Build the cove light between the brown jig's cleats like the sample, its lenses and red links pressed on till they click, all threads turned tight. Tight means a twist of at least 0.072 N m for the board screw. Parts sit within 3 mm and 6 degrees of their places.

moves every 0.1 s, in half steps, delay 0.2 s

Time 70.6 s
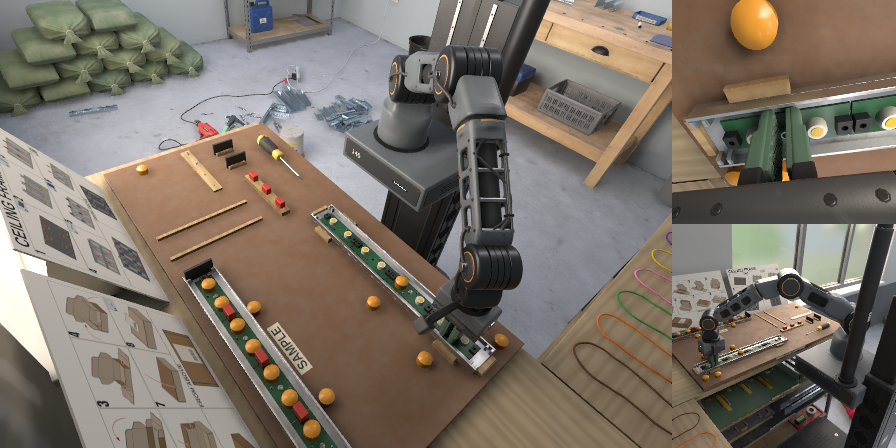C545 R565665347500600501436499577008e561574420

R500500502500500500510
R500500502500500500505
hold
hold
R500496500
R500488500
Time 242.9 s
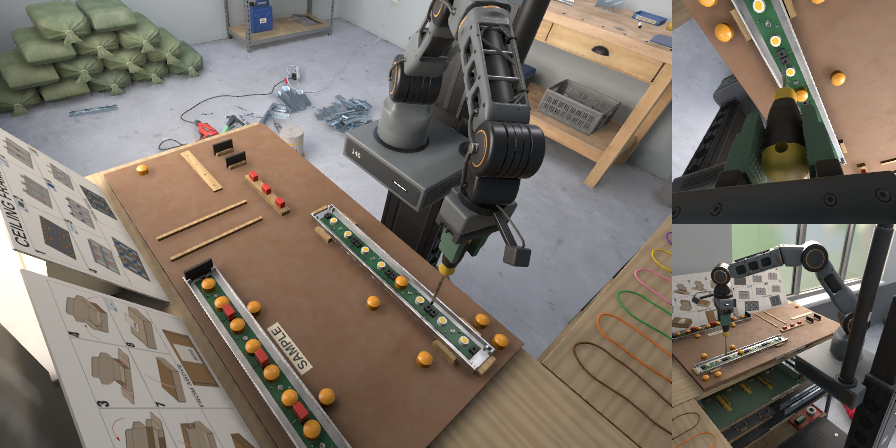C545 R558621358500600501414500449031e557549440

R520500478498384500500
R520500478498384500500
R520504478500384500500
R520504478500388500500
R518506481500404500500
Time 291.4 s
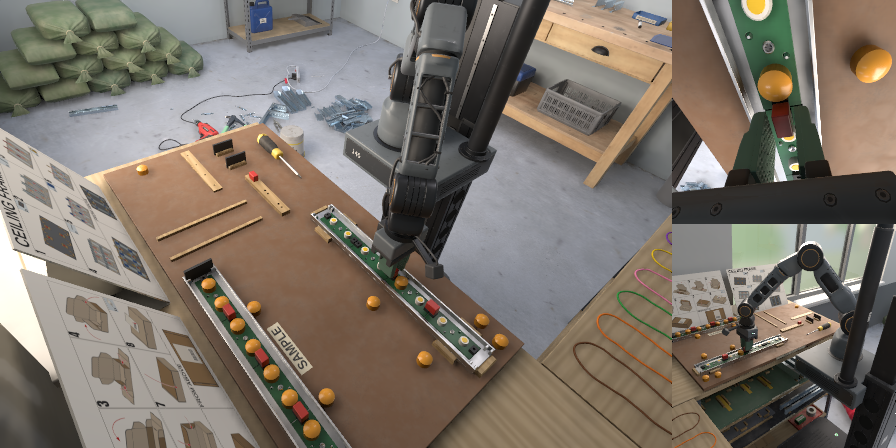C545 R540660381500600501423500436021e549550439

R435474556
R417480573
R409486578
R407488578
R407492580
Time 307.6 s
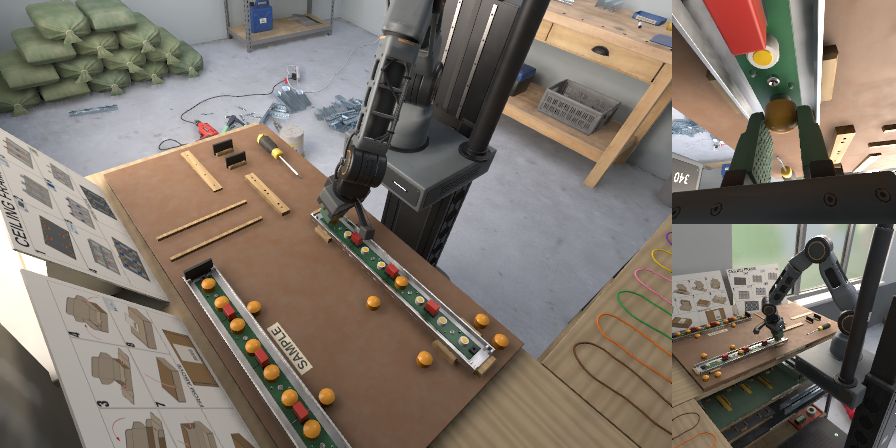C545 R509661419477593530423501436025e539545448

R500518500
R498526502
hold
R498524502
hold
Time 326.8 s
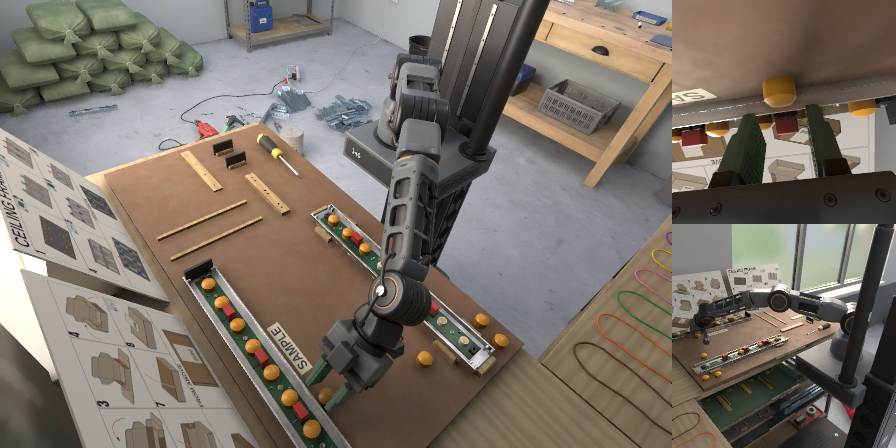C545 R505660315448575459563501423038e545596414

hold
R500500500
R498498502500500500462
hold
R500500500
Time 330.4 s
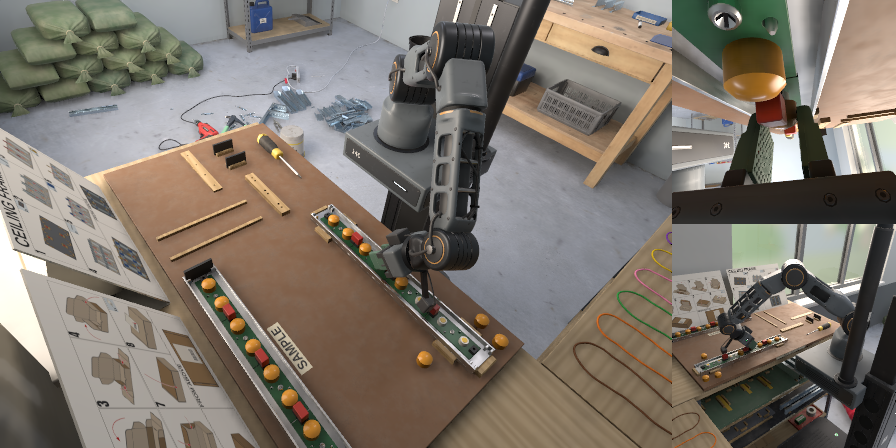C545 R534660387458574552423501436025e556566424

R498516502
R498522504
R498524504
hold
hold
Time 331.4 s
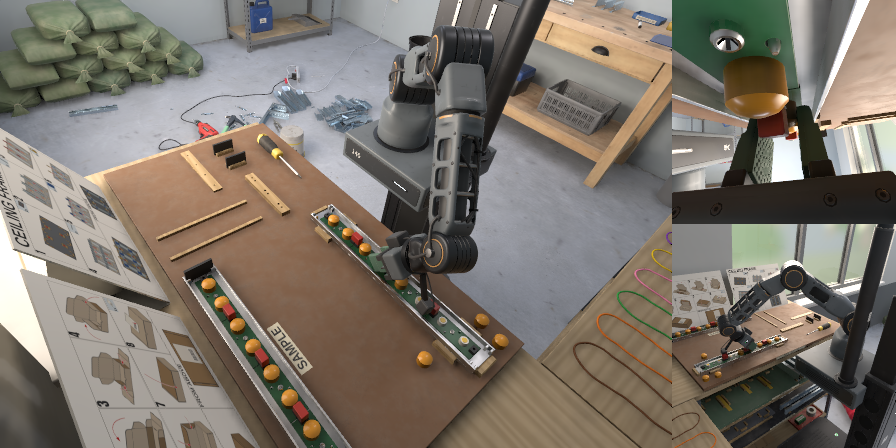C545 R534661387457574553423501437024e556568424

hold
hold
R500498500
R500492500
R500484500
R500480500
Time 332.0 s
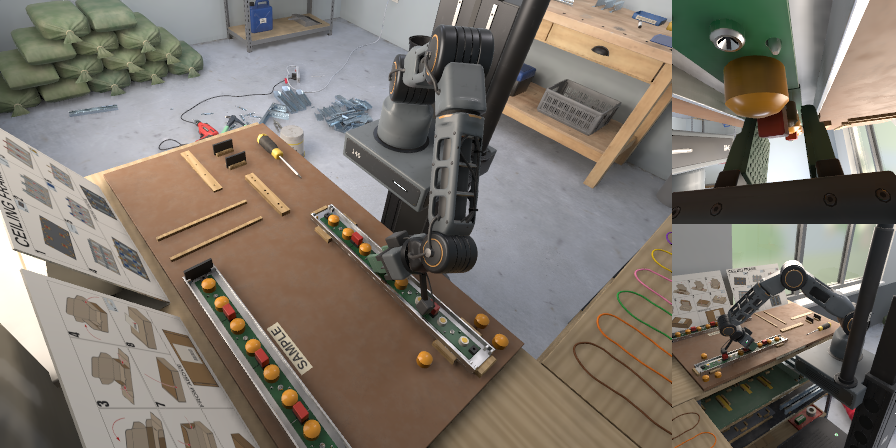C545 R534661387458574553423501436031e556568424

R500478496500500500507
R508474477492500495500
R519474449483500486500
R530482414474500478500
R536492389468500473500
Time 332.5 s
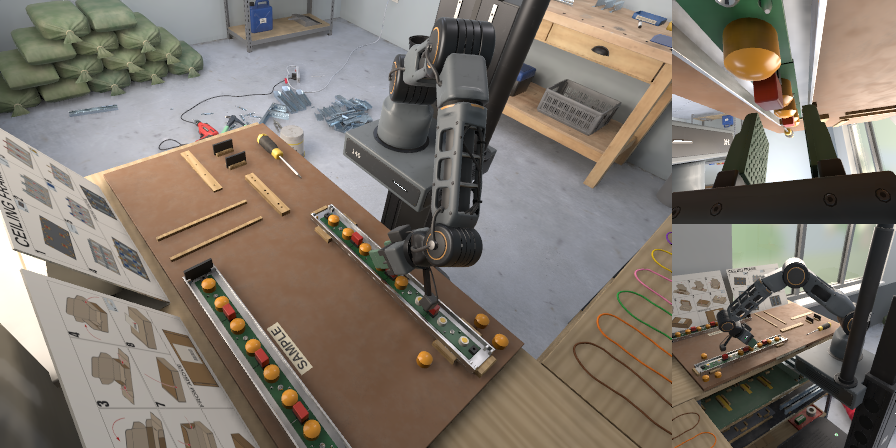C545 R535656385459576551423501436038e557565426

R541502379464500471500
R541508375463500469500
R541514375461500468500
R539520381463500469500
R533524401468500475500
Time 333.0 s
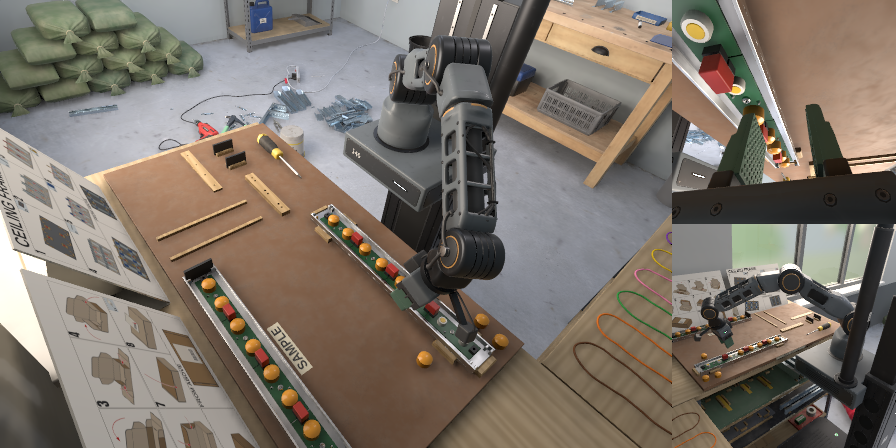C545 R544654356480595525423501436038e556573421

R525528426478500482500
R513520461487500489500
hold
hold
R500502500
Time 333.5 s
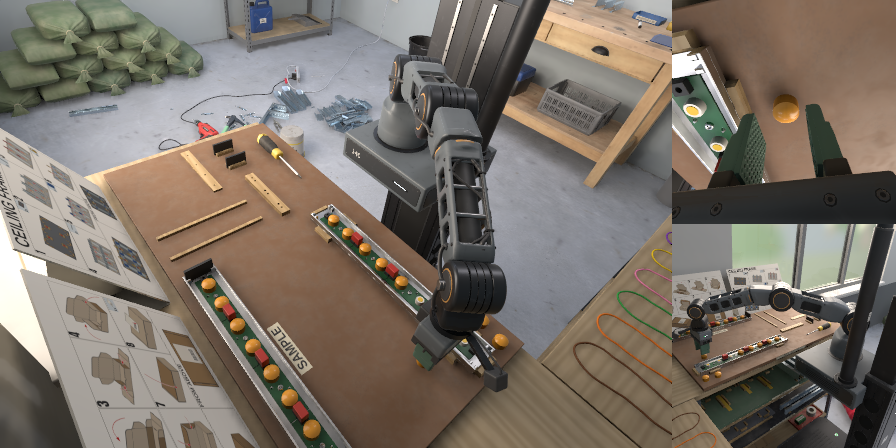C545 R552660333499600502423501436038e555590414

hold
R500504500
R500524500
R500544498
R500540500
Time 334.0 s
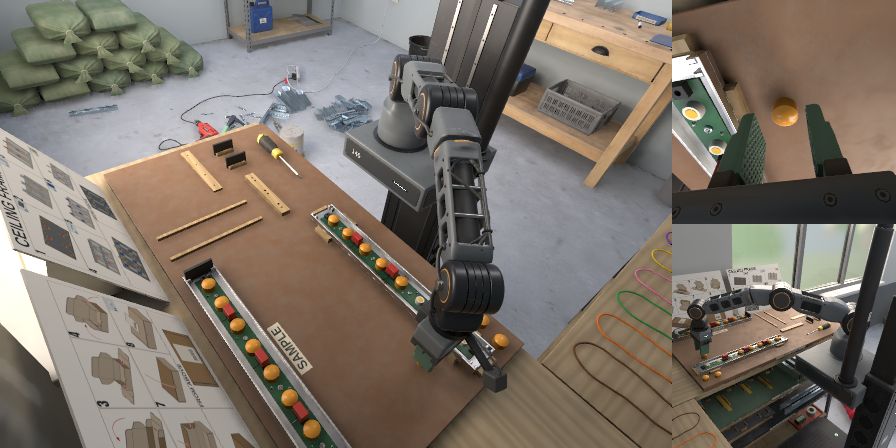C545 R552660333500600501423501436038e555590414

R500524500
hold
hold
R500500500500500500462
hold
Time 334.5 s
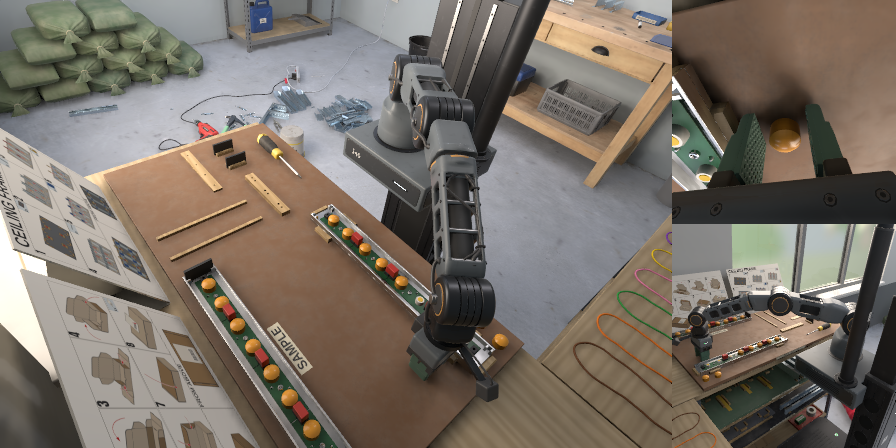C545 R552668332500600501423501436038e555594413

hold
hold
hold
hold
hold
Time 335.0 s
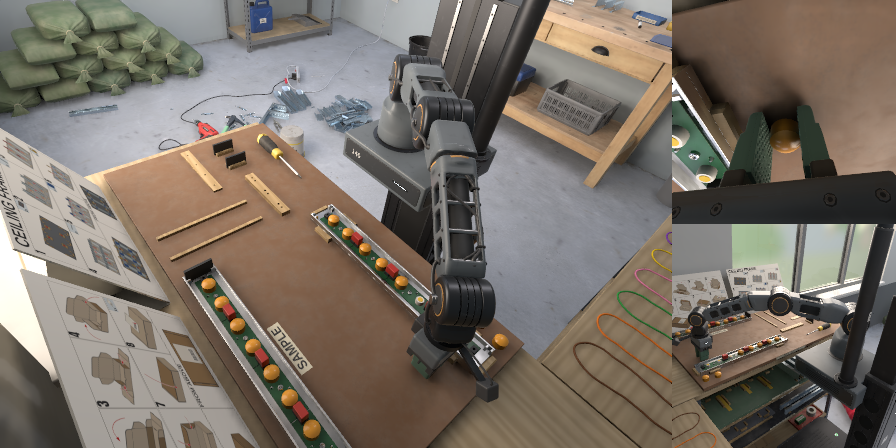C545 R552668332500600501423501436025e555595413

hold
R500490500
R500480504
R500472518
R503466538
R505462561
R505462581
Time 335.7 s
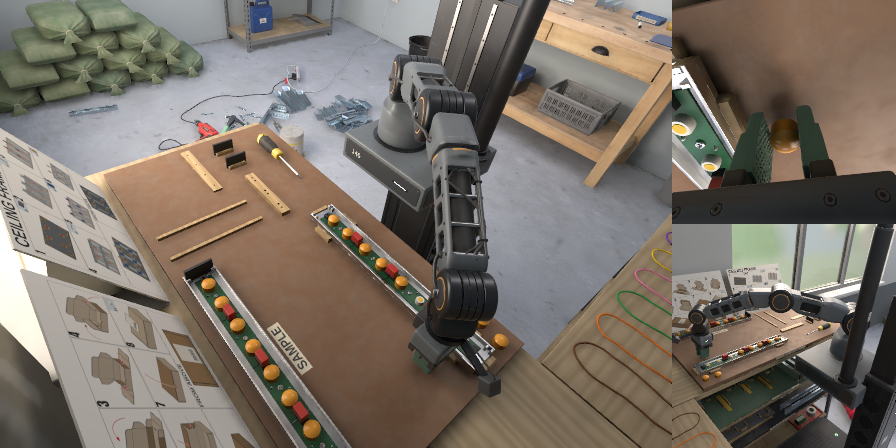C545 R552664334500600501423501436025e555589414

R504470591
R504482591
R505498575
R505508557
R501508530
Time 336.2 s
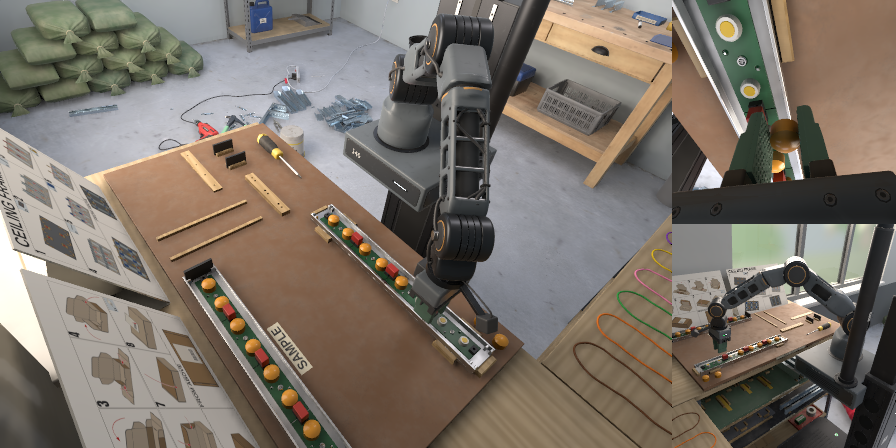C545 R553656355500600500423500436025e556562427

hold
hold
hold
R500520500
R502538500
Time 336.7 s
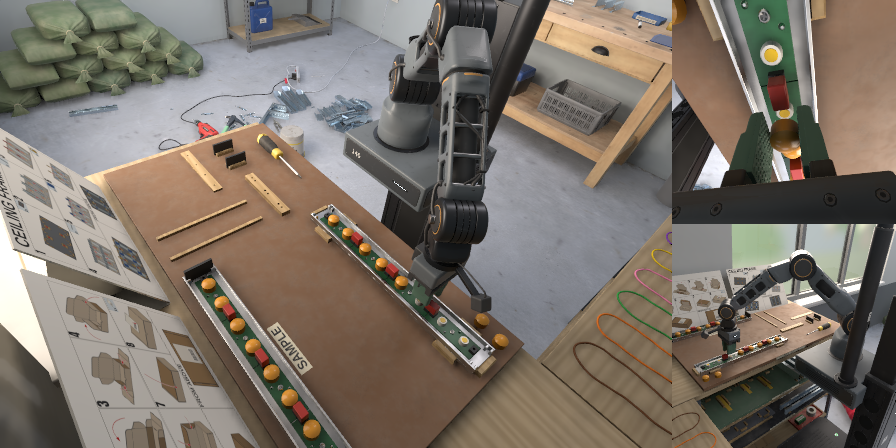C545 R554657363500600501423501436025e556558431

R502536500
R500522500
R500516500
R500518500
R500520500
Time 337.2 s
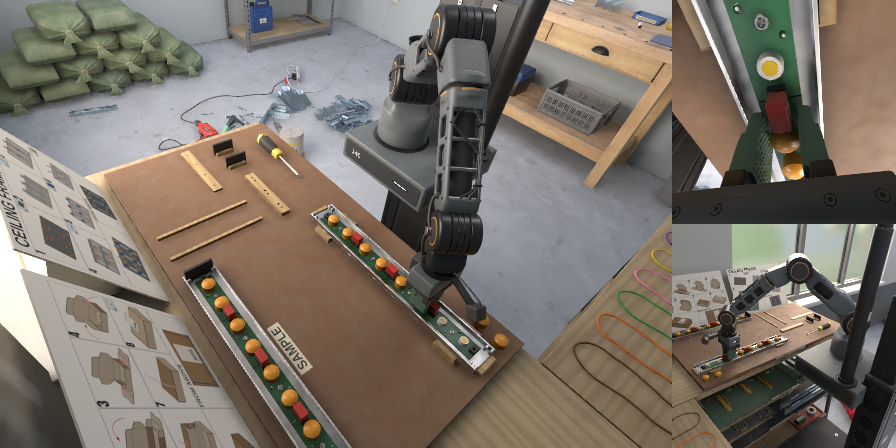C545 R554664363500600501423501436025e556561428

R500528500
R500528500
R500528500
hold
hold
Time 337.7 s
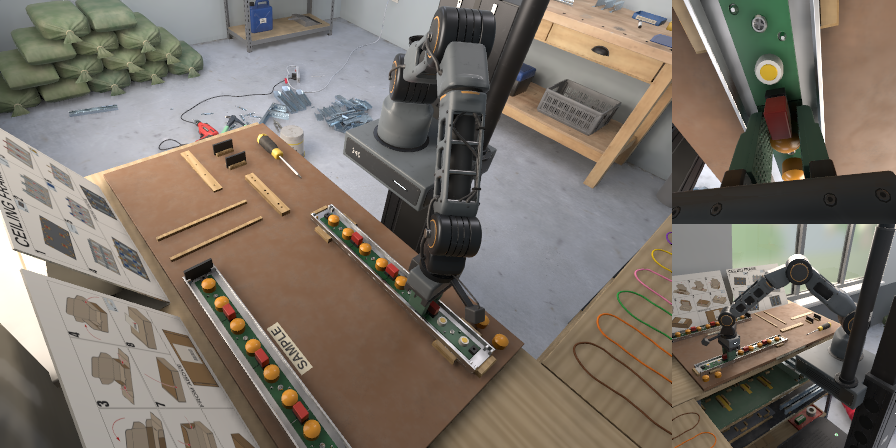C545 R554665363499600501423500436025e556562427

R500514500
R500504500500500498510
R500500500500500500506
hold
hold
R500498500
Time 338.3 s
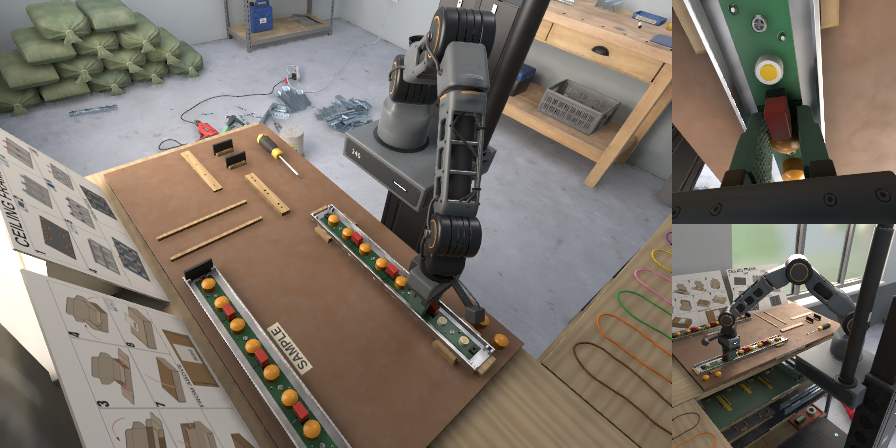C545 R554665363499600501423500436028e556562428

R500490500
R500482500
R500474500
R502470500500498498507
R516470497500486498500
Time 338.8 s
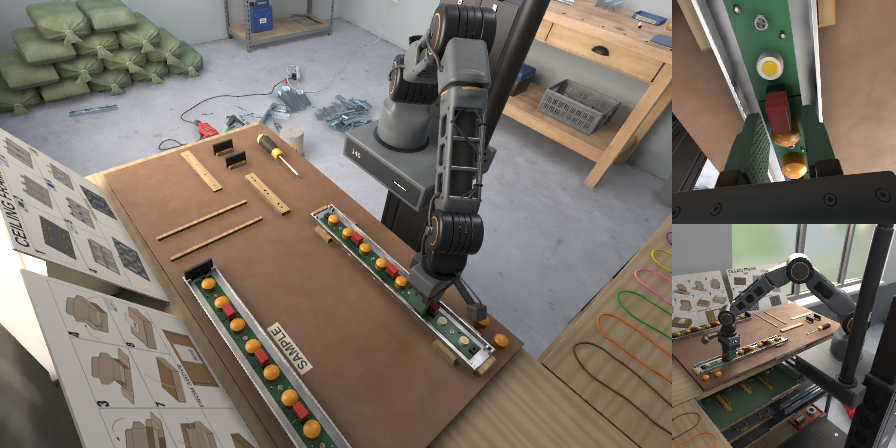C545 R554663363499600501423500436031e556561429

R533476493500470500500
R551484488500452500500
R564490486500440500500
R571496486500434500500
R571502486498432500500
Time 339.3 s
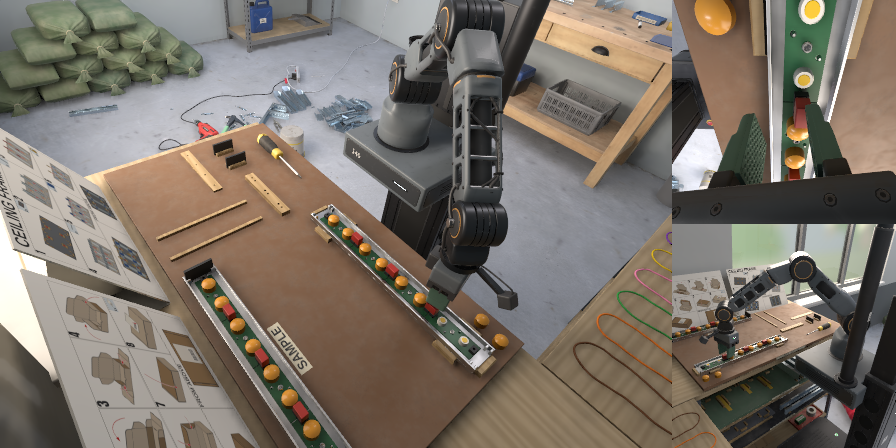C545 R561656361500600501438501421038e559558430

R570508486498434500500
R568510486500436500500
R557516489500446500500
R545518492500458500500
R524512496500478500500
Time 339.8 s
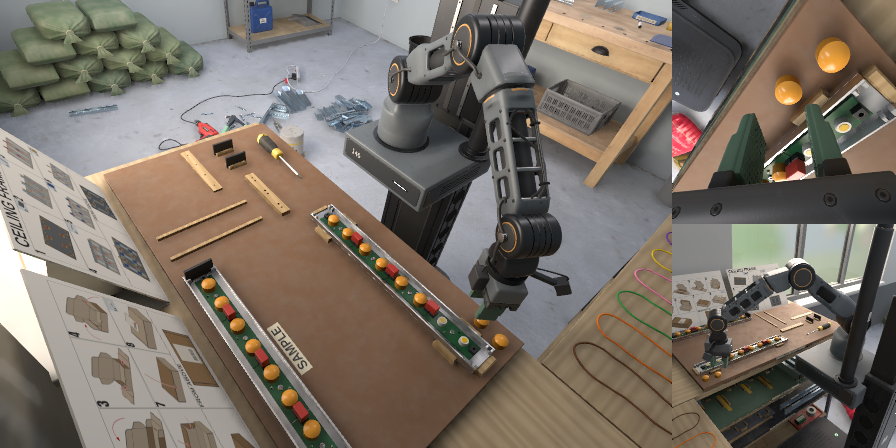C545 R580657357500600501497501400038e568563428

hold
hold
R498500500500500498500
hold
hold
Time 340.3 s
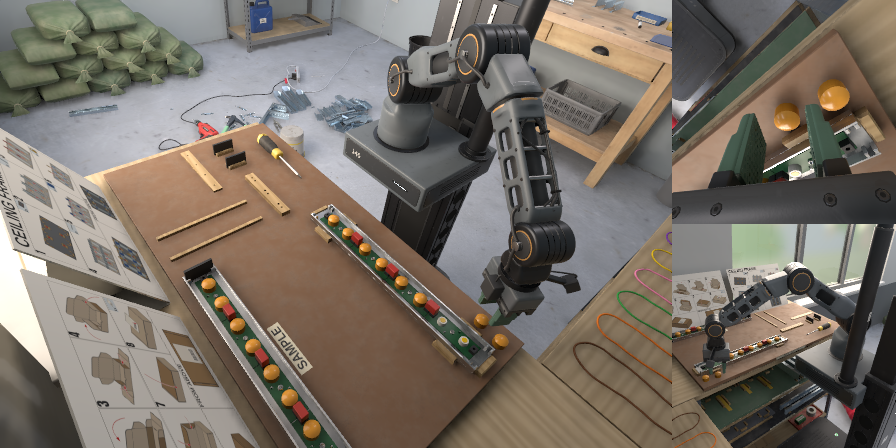C545 R586660356500600501516501401038e571566426

R500522500
R500544500
R500540500
R500522500
hold
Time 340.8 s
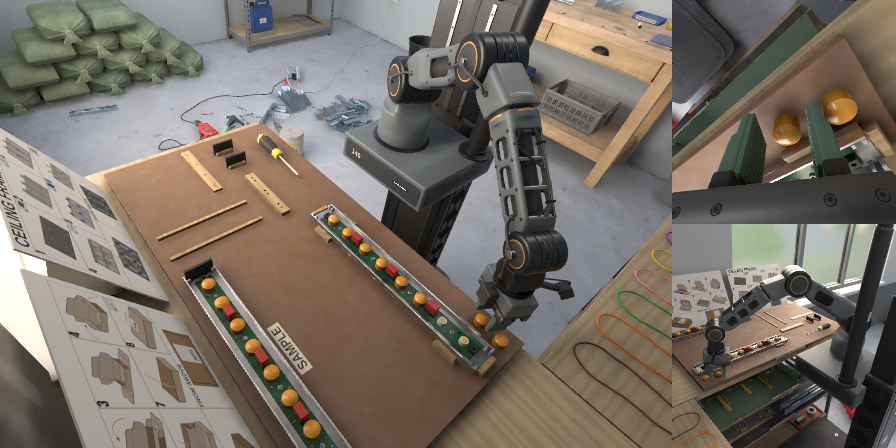C545 R586666356500600501516501401038e572569425

R498502500
R498500500498500500462
hold
hold
hold
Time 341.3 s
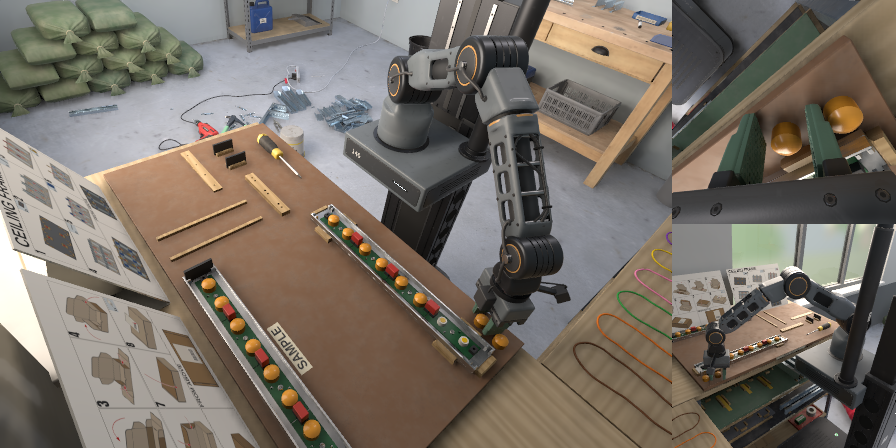C545 R586668356500600500516500401036e572570424

hold
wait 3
R500492500
R498482500500502500500
R490472499500516500500
R476468496502532500500
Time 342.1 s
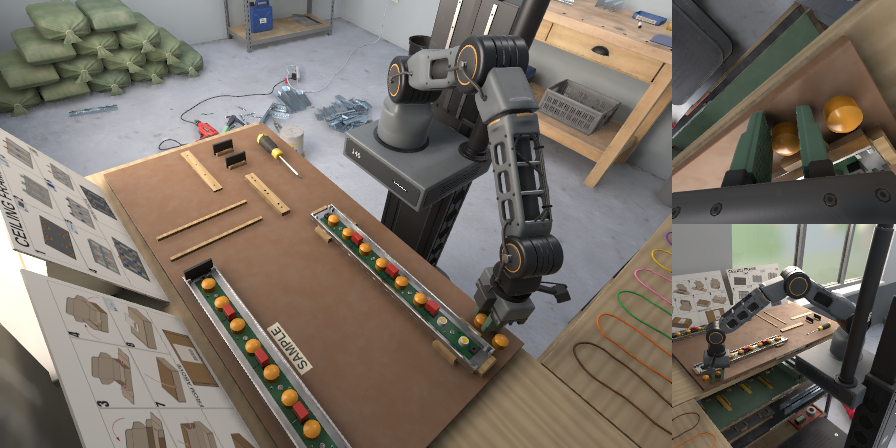C545 R586667355500600500516500401025e572569424

R465470491502548500500
R455476488500560500500
R453480488500566500500
R451482488500566500500
R451486488500566502500
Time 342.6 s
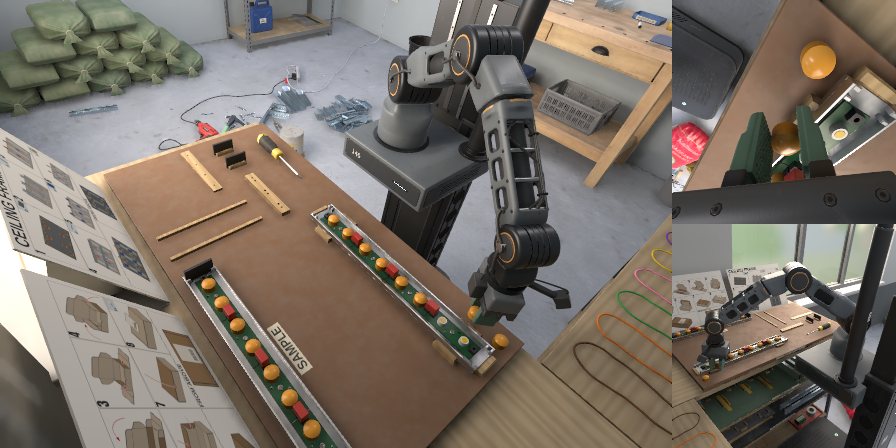C545 R580660354500600501488501401025e568566425

R453490490500564502500
R461498490500554500500
R470504493500542500500
R484504497500522500500
R496500500500506500500
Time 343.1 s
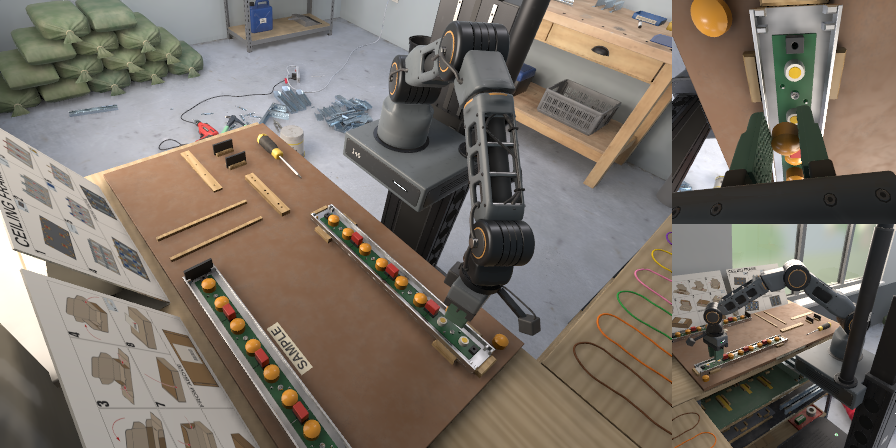C545 R566656351500600500430500429025e562566425

hold
R500500500
R500504500
R500520500
R500534500
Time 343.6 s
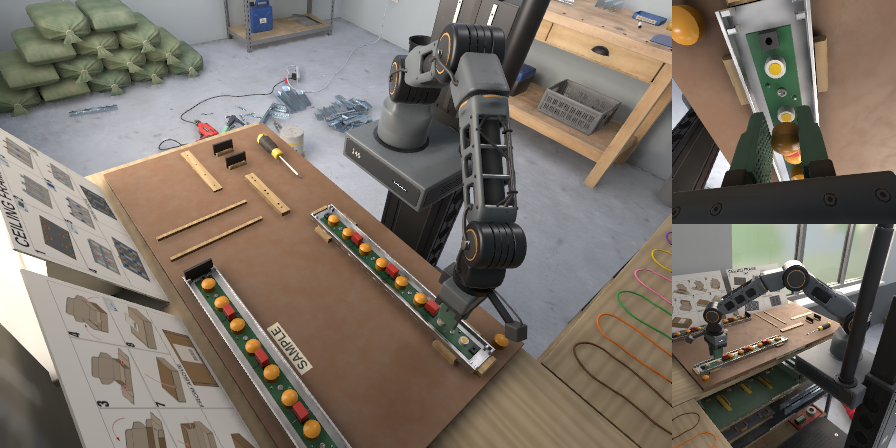C545 R564657350500600501423500436025e561566424

R498534500
R498522500
R500516502
R500516500
R500520500
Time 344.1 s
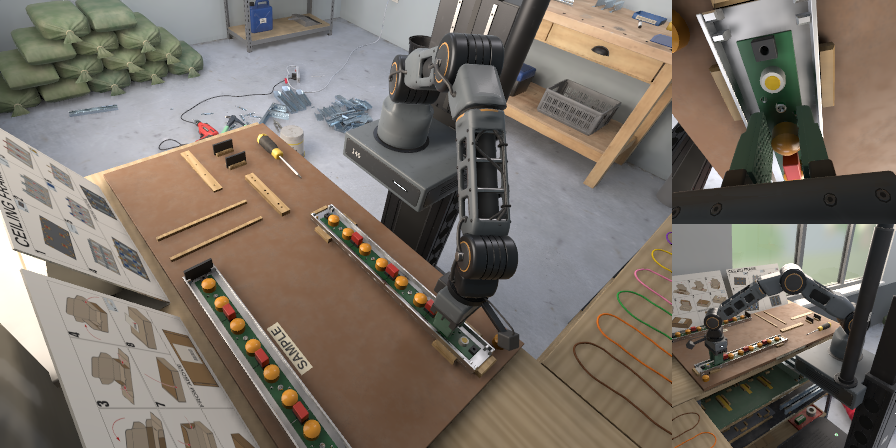C545 R564664350500600501423500436025e561570423

R500526500
R500528500
hold
hold
R500514500
R500502500500500498510
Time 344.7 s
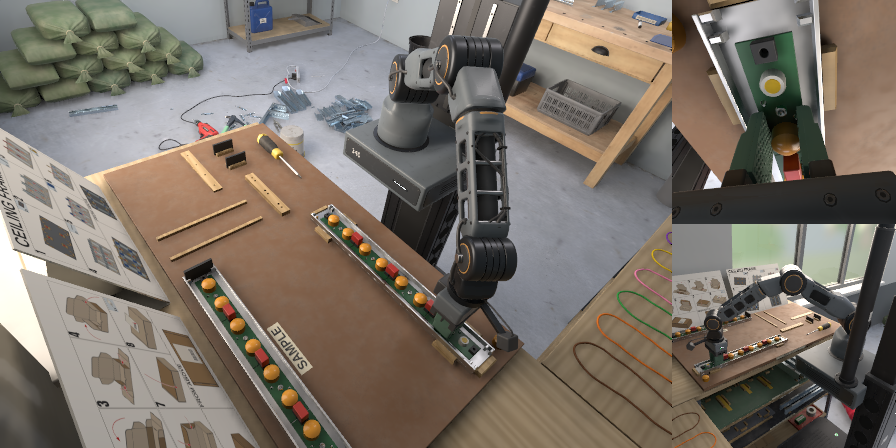C545 R564665350499600501423500436025e561571422

R500500500500500498507
hold
hold
R500496500
R500490500
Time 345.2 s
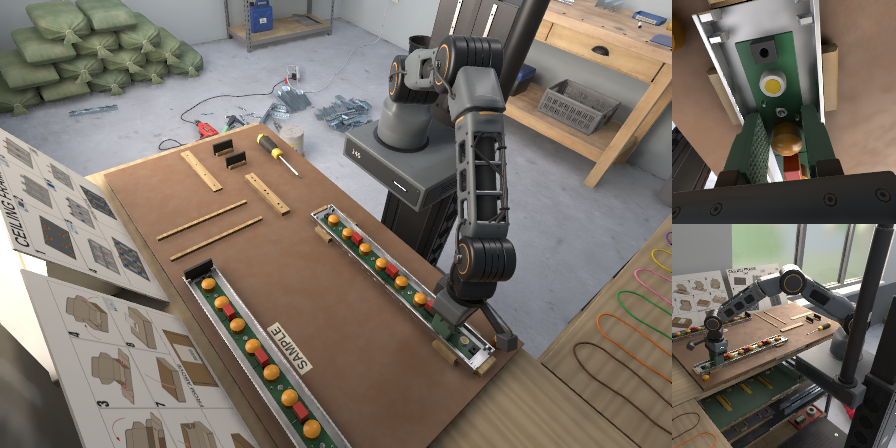C545 R564665351500600501423500436032e561570422

R500482500
R500480500
R504480500
R525478494
R553476487
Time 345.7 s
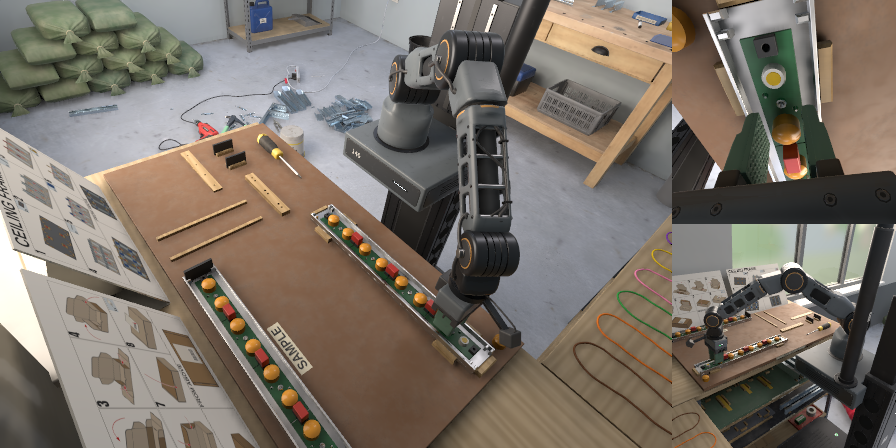C545 R564661350500600501423500436032e561569423

R582484477
R601496473
R592510476
R570516482
R537512489
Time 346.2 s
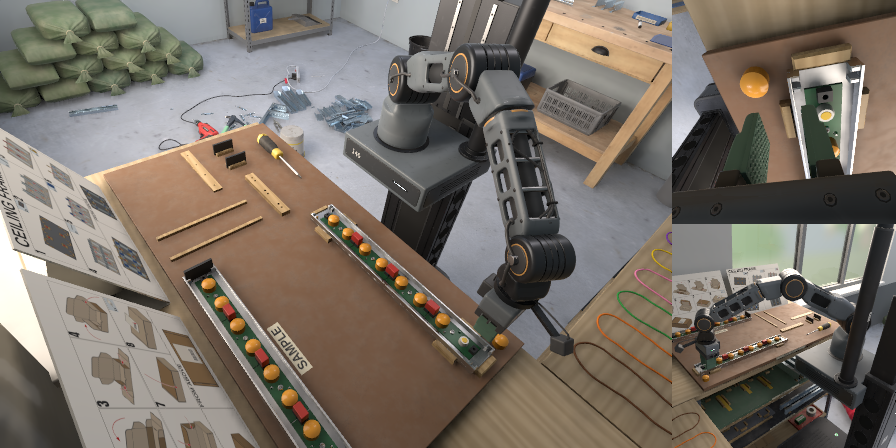C545 R581657346500600501423500436032e569573422

hold
hold
hold
hold
hold
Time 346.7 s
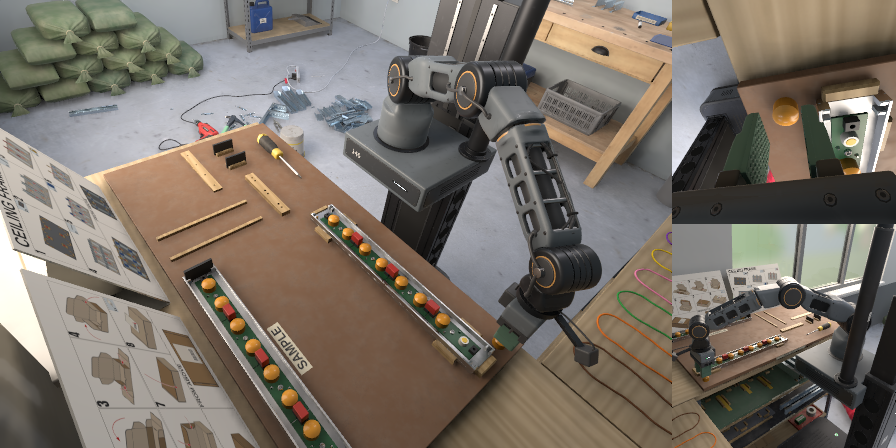C545 R590660343500600501423500436032e573579420

R500524500
R500544500
R500540500
R500522500
R500510500
R500504500
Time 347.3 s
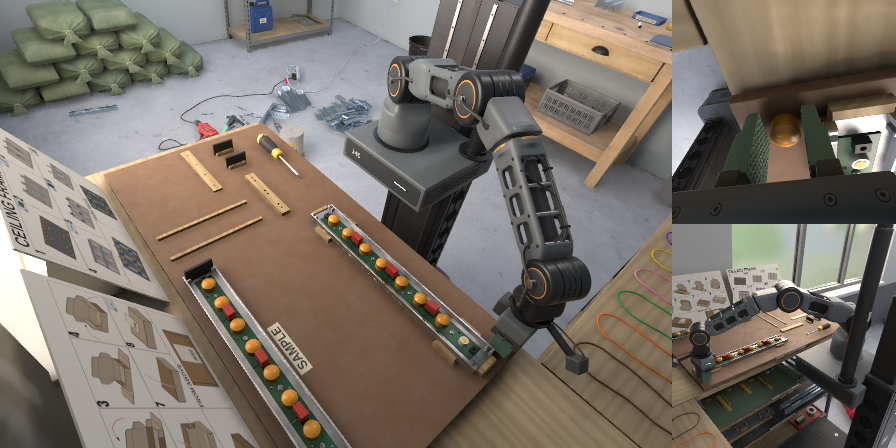C545 R590667343500600501423500436032e574582418

hold
R500498500500500500469
hold
hold
hold
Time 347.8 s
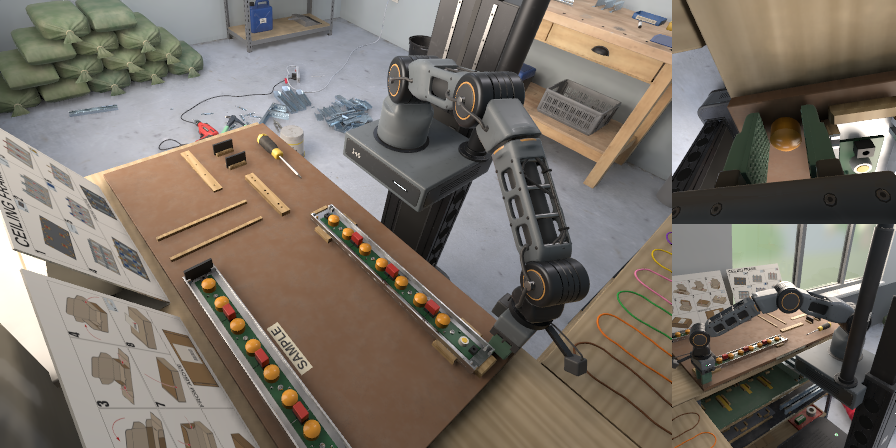C545 R590668343500600501423500436032e574583418

hold
hold
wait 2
R498490500
R498482500
R500480502
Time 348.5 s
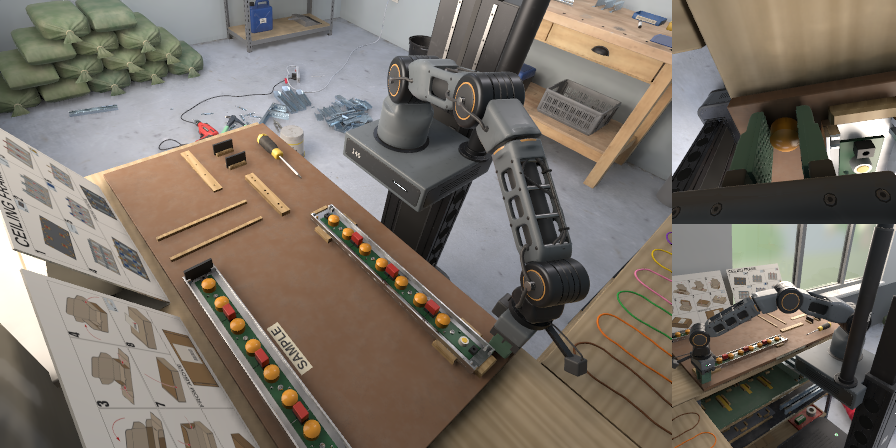C545 R590667343500600501423500436025e574583418

R498480502
R484476499
R464472497
R442474495
R428478494
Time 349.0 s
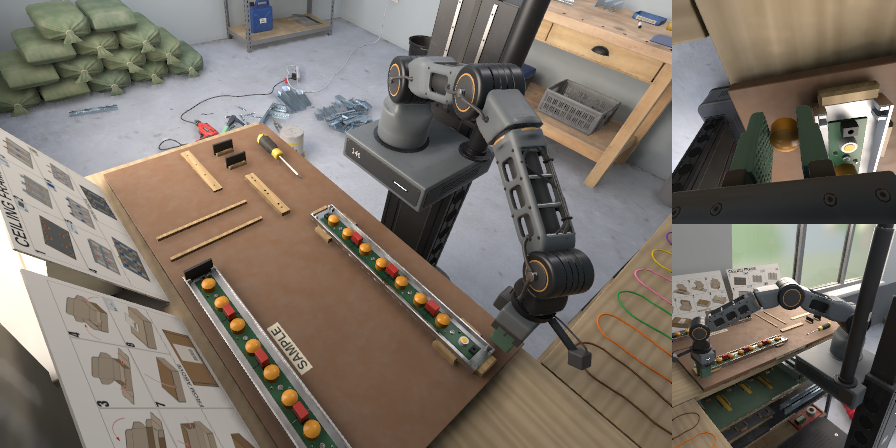C545 R588661343500600501423500436025e573580419

R432490494
R446498495
R470502497
hold
hold
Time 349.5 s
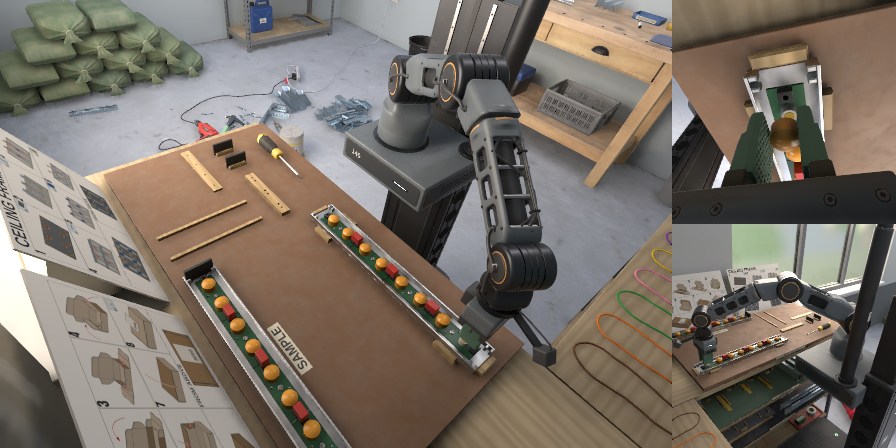C545 R572658341500600501423501437025e565576419

hold
R500516500
R502528500
R502528498
R500520500
R500516500
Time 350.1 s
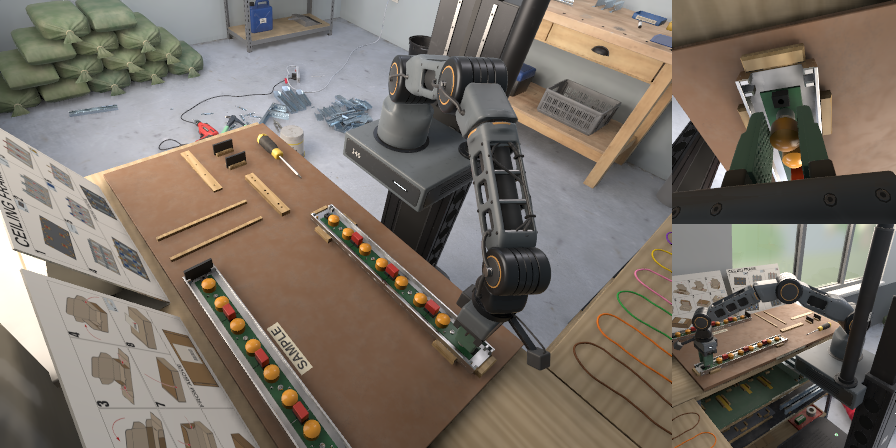C545 R572661341500600501423501436025e564578419

R500516500
R500520500
R500526500
R500528500
hold
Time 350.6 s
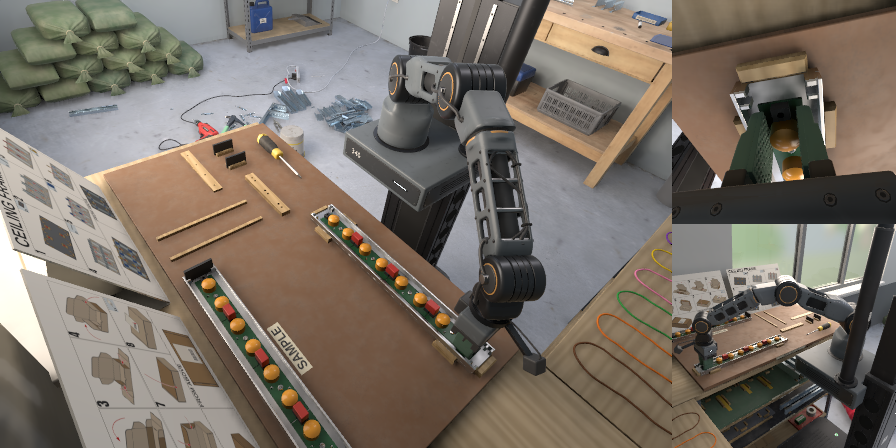C545 R572665341500600500423500436025e565580418

hold
R500514500
R500502500500500500510
R500500500500500500507
hold
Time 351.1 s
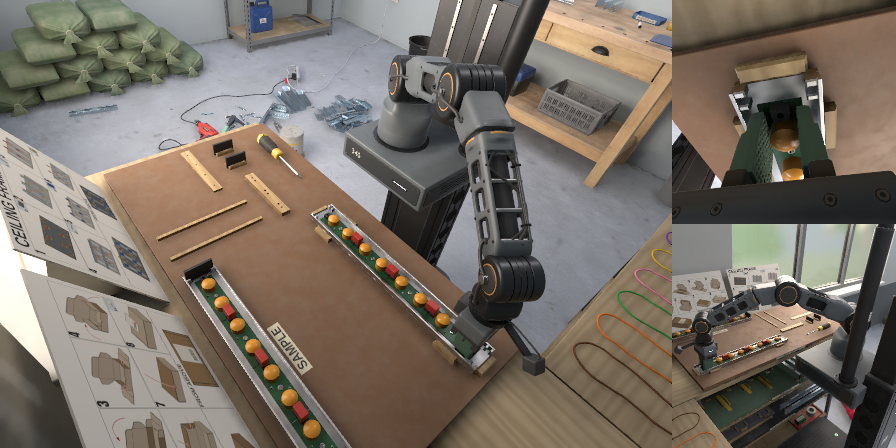C545 R572665341500600501423500436025e565580418

hold
hold
hold
R500498500
R500490500
R500482500
